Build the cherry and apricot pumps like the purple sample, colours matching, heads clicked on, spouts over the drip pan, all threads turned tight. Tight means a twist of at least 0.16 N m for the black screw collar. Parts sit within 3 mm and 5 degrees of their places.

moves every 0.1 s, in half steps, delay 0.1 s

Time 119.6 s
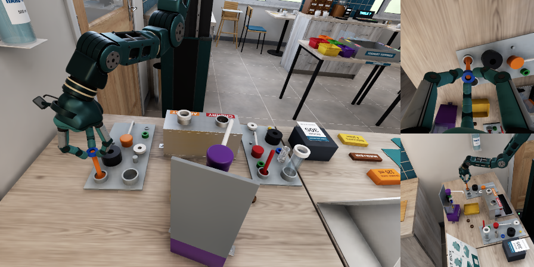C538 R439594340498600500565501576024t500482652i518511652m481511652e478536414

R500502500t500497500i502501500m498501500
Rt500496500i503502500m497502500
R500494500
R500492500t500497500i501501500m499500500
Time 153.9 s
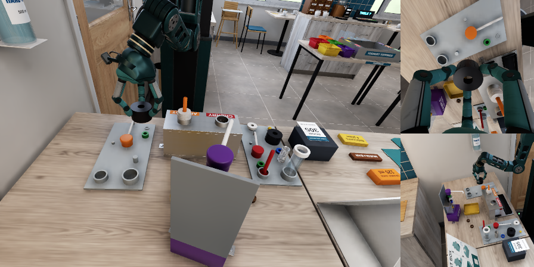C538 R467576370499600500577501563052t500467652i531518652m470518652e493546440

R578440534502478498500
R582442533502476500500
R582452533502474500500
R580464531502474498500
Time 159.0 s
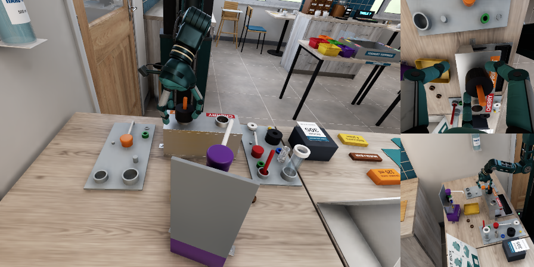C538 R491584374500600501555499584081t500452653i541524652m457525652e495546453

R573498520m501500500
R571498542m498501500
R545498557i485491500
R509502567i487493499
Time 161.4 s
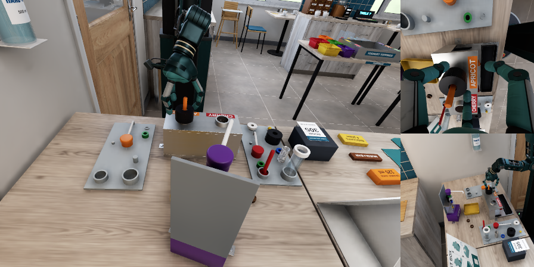C538 R490584389501600500555500584078t500454652i541524652m458524652e493545466

R495500418t500497500
R518502422m513492500
R545502449m516491500
R566498483m507496500
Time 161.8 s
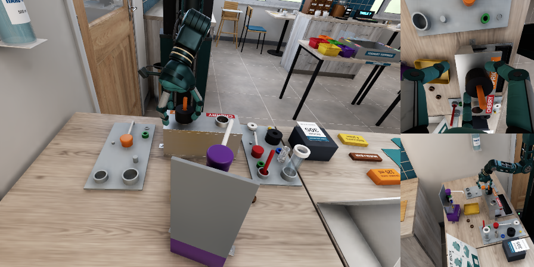C538 R491585374500600501555499584081t500452652i541524652m456525652e495546453

R573498520m501500500
R571498542m498501500
R545498557i486492500
R507502566i488493500m498501500
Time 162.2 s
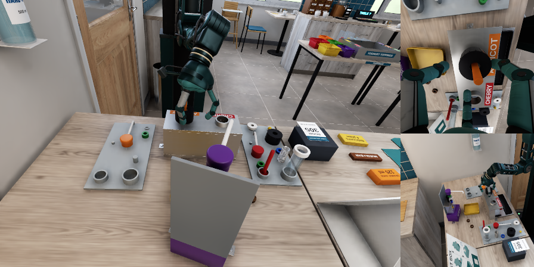C538 R504585379500600500554500584082t500452652i546527652m459523652e495546452

R467502564i497498500
R439502553i501500500
R425502532t500512500
R430502508t500516500i502501500
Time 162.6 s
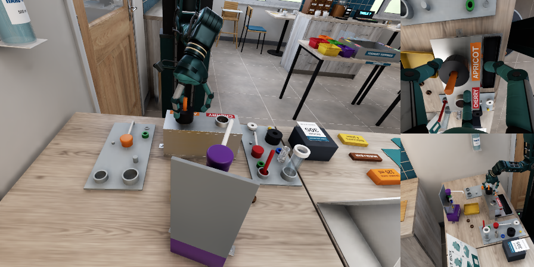C538 R497585389500600500554500584085t500442652i540523652m458524652e491545465

R457500493
Rt500501500
Rt500497500
hold
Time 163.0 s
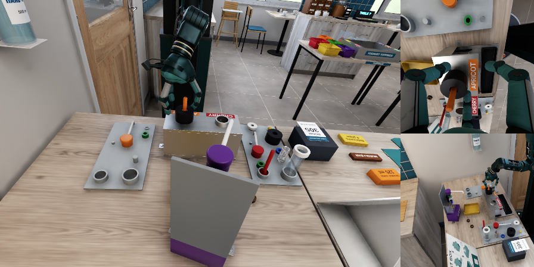C538 R490585389500600500555500584078t500454652i542524652m458524652e494545466

hold
hold
R493500469m502499500
R489502439m503498500
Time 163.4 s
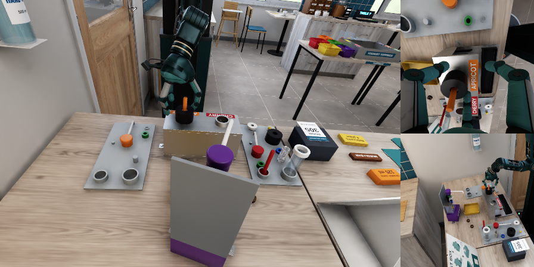C538 R489585387500600501554499584083t500452652i542524652m454527652e494545465

R502500423
R518500430m514492500
R541500453m515491500
R558500482m506497500
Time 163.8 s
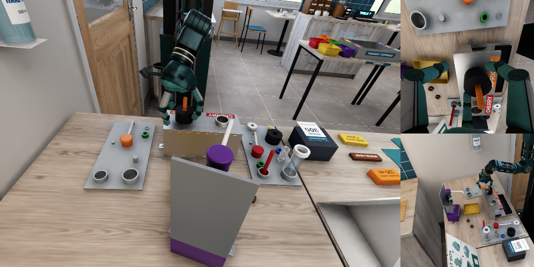C538 R492585375500600500555500584080t500452652i542524652m458524652e495546454

R564500517m499500500
R563500539i492496500m497502500
R538500554i487493500
R507500560i489494500
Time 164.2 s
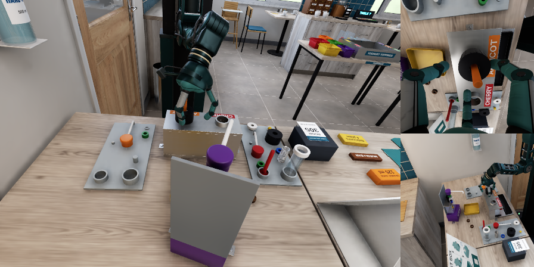C538 R503585379500600500554500584082t500452652i545526652m459523652e495546453

R472502557i497498500
R447502546i501500500
R429502530t500509500
R430500506t500513500i502501500
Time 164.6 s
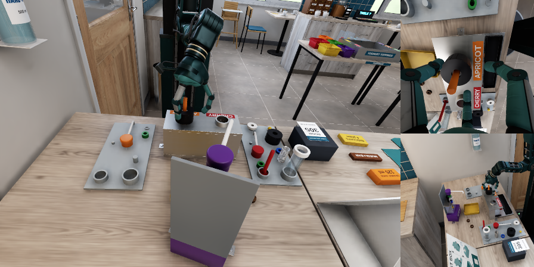C538 R497585387500600500554500584084t500443653i540523652m459524652e492546464

R448498469t500509500
R474500447t500501500
R515500452t500498500
R545500471m510494500
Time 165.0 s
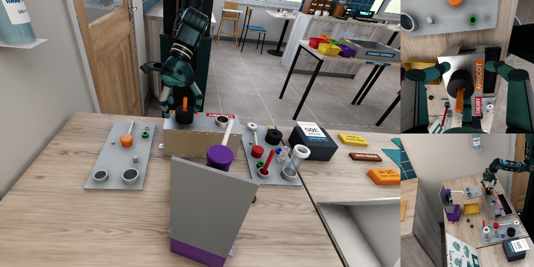C538 R491585382500600500554500584084t500453653i541524652m451528653e494546459

R540504496m510494500
R517500504m503498500
Rm499500500
hold
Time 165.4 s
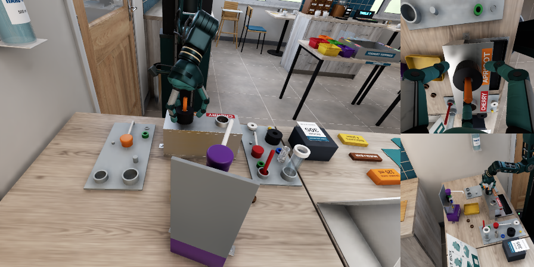C538 R496586381500600500555500584078t500452653i541524652m460523653e494546458

hold
hold
R500502496
hold
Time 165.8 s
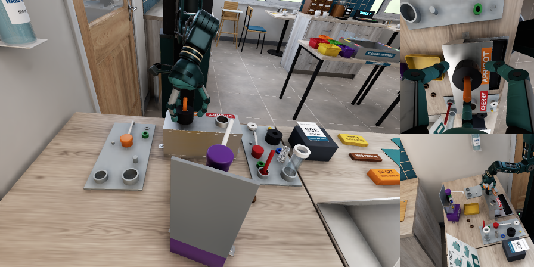C538 R496586381500600500555500584079t500452653i541524652m458524653e494546458

R500500500
hold
hold
hold
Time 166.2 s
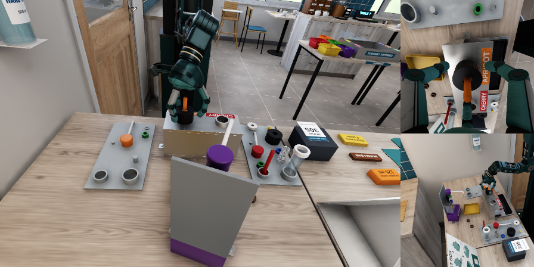C538 R496586381500600500555500584079t500452653i541524652m458524653e494546458

Rt500505500i496498500m504497500
hold
Rt500505500i496498500
Rt500505500i496498500m504497500
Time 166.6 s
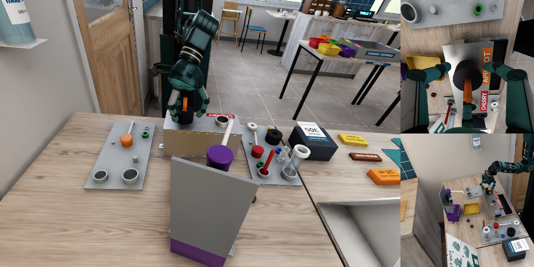C538 R496586381500600500555500584072t500456653i539522652m461522653e494546458

Rt500505500i496498500m504497500
Rt500505500i496498500m504497500
Rt500505500i496497500m505497500
Rt500505500i496497500m505497500
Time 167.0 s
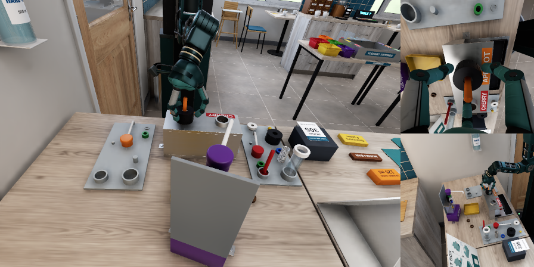C538 R496586381500600500555500584062t500462653i535520653m466520653e494546458

Rt500505500i496497500m505497500
Rt500505500i496497500m501500500
Rt500501500i499500500m501499500
Rt500505498i494496498m507496498
Rt500510497i488493496m514492496
Rt500513495i484491494m518490493
R500500500500512500500m517490494
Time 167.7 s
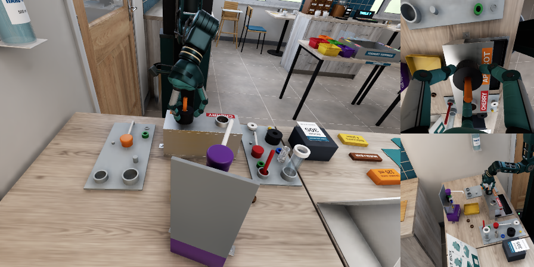C538 R496586381500600500555500584053t500467652i530518652m469518653e494546458

R500500500500534500500
R500498500500550500500t500512496
R500498500500556500500
R502500500500558500500
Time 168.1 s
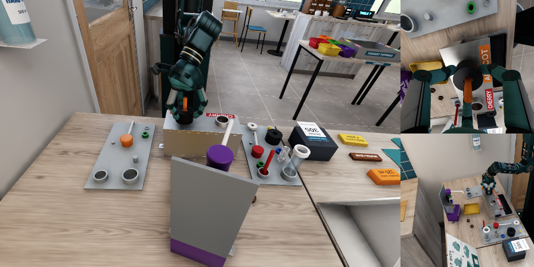C538 R496586381500600500573500568052t500468652i530517652m469518652e495546454

R502500500500560500500
R500500500500560502500
R500500500500560500500
R500500500500548500500
